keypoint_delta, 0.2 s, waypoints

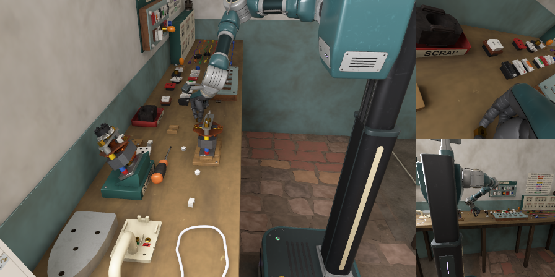R -40 559 1105, 0 100 0, -48 0 88, 2, tips 15 34 124, 16 59 125, 7 44 67, -10 40 59, -21 39 54. Base. Camera 1375, 0 51 86, 100 0 0

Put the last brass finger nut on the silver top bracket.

R500488500497500503501500495t501511497i501490497m500500498r500501499l500501499
